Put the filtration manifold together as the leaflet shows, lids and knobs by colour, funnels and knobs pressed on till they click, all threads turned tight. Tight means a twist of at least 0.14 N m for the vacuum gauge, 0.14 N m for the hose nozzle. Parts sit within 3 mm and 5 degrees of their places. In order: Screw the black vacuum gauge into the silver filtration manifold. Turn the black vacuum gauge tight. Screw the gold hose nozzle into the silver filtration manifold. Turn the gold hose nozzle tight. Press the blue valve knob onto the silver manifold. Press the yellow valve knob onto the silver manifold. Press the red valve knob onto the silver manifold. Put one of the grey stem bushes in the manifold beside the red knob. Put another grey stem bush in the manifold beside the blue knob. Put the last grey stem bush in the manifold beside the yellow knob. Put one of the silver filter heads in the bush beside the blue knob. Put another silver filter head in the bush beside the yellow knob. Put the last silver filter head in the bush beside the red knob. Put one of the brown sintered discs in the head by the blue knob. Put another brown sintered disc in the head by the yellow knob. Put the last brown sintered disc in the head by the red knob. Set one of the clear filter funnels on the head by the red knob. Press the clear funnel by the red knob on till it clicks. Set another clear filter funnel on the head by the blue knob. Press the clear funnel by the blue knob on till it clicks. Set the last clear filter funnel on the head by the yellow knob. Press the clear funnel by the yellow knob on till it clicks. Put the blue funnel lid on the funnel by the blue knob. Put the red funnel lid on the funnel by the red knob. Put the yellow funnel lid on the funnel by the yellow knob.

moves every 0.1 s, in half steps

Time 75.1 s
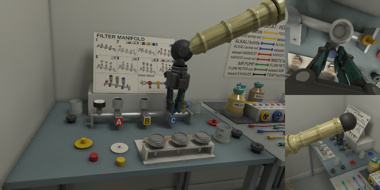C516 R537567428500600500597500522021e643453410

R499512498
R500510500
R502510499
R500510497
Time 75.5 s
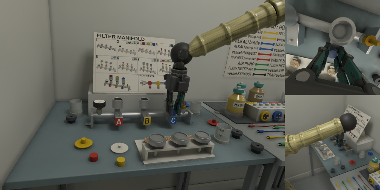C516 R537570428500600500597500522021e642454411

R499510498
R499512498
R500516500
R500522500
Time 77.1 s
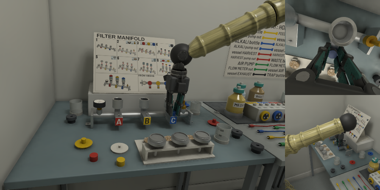C516 R537570428500600500597500522021e642454411

hold
hold
R499494498500500500511
hold
hold
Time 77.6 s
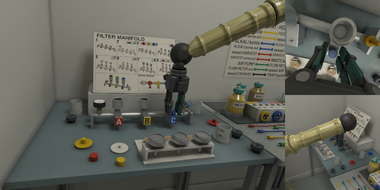C516 R537570428500600500597500522032e642454411

hold
hold
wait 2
R500480497
R500456497
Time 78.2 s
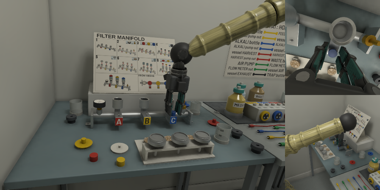C516 R537568428500600500597500522032e643453410

R499428498
R497416493500500500511
R478432469
R458462441
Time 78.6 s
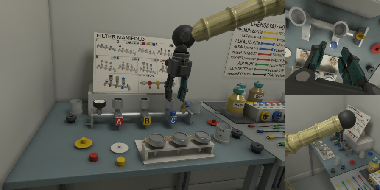C516 R535553425499600500598501522043e645447407

R444490424
R442506418499500498500
R442512415
R441514417
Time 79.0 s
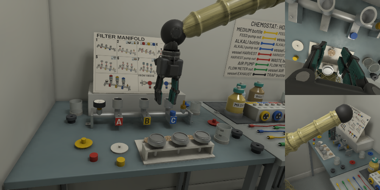C516 R523552408500600500597500522043e632443406

R441516417e424484492
R441516417
R441512417
R444514417
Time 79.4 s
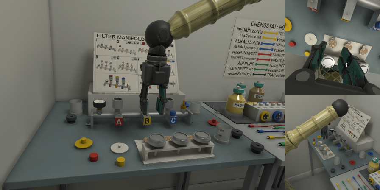C516 R510556390500600500598500522043e615440404

R444516417
R441518417
R442526418
R447536425e414506476
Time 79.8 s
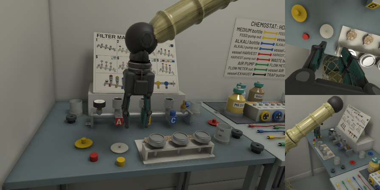C516 R497560372500600500598500522043e596440400

R458556441
R470574460
R485570481
R496552495
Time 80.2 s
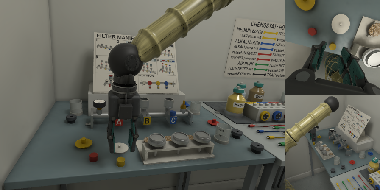C516 R490574362501600500597499522043e581446398

R500526500
hold
hold
hold
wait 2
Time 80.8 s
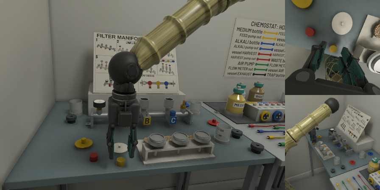C516 R490578362500600500597500522043e580448399

R501512502
R501524502
R501530502
R500528500
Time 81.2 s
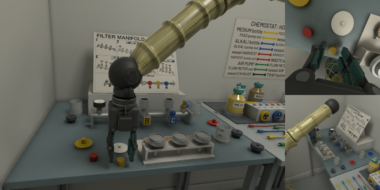C516 R490582363500600500597500522043e579450399

R500522500
R500516500
hold
hold
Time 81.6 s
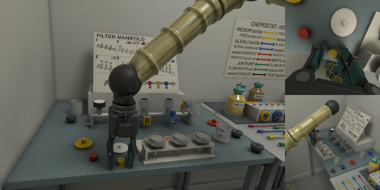C516 R490586363500600500597500522043e578452400

R500498500500500500468
hold
hold
hold
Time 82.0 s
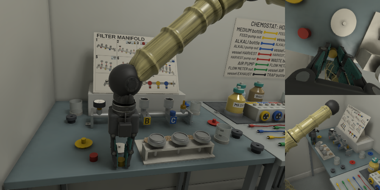C516 R490585363500600500597500522021e578452400

hold
hold
R500486500
R501468504
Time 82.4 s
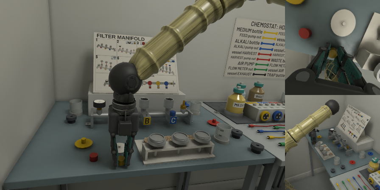C516 R490583363500600500597500522021e578452400

R505446516e527466496
R511434530e543462499
R517434553e560472511
R523446574
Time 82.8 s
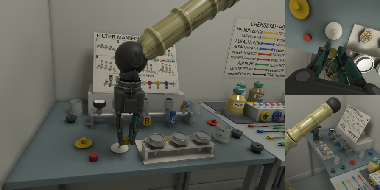C516 R493570372500600500597500522021e588445400

R526456587
R529464590
R529466590502500499500
R527466588
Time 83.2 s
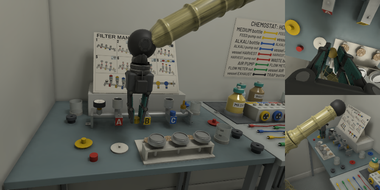C516 R499562392500600500597500522021e603445405

R527466591
R529468590
R529470590
R527476588
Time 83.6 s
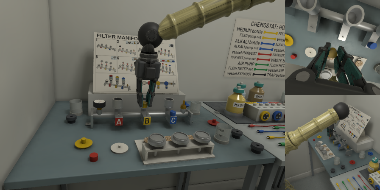C516 R506555412500600500597500522021e614446407

R523504574e522512508
R515536554
R507550528
R502546509
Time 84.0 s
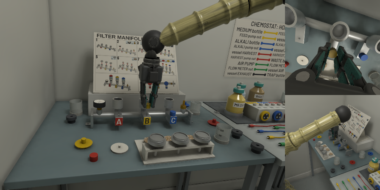C516 R509562422500600500597500522021e617451410

R499526498
hold
hold
hold
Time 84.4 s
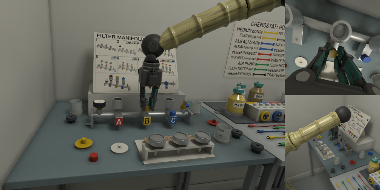C516 R509564422500600500597500522021e616452410

R502500499
R502504499
R500508497
R499512498
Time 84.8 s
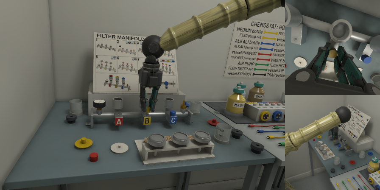C516 R509566421500600500597500522021e616453410

R500512500
R500510500
R502510499
R500510500
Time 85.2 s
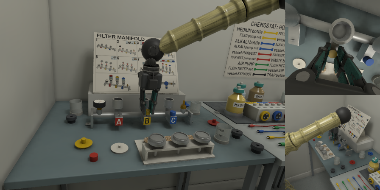C516 R509568421500600500597500522021e616454411

R500510500
R500512500
R499512498
R499512498
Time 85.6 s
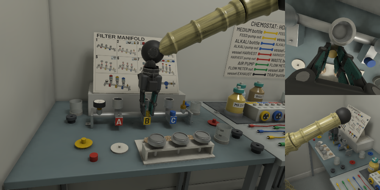C516 R509570422500600500597500522021e615455411

R500516500
R500522500
R500526500
R502532499
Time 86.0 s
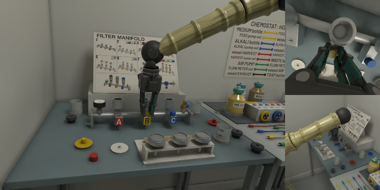C516 R509570422500600500597500522021e615455411

R500534500
R500540500
R497504503
R498504501
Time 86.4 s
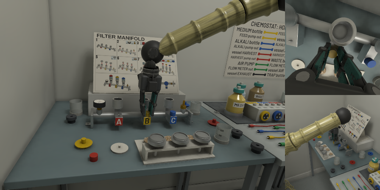C516 R509570422500600500597500522021e615455411

hold
hold
hold
hold
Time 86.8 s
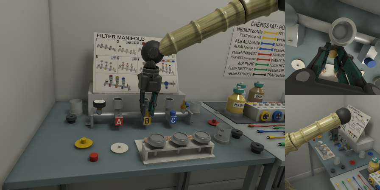C516 R509570422500600500597500522021e615455411

R502500499
R502496499
hold
hold
R502498499
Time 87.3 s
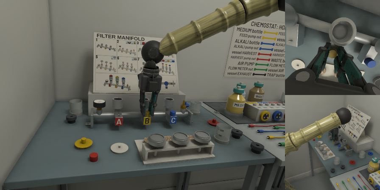C516 R509570422500600500597500522021e615455411

hold
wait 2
R502498499500500500511
hold
hold
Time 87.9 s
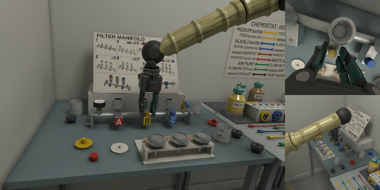C516 R509570421500600500597500522032e616455411

hold
hold
hold
R499478498
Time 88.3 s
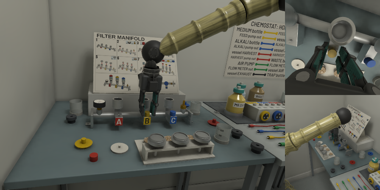C516 R509570422500600500597500522032e616455411

R499454498
R500428500
R498414494500500500511
R483422475
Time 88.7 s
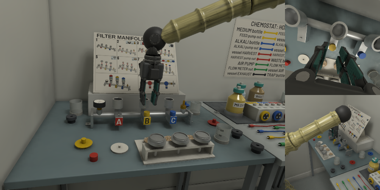C516 R509556421500600500597500522038e619449409

R466446455
R451484436
R444514424
R443530420e429494485
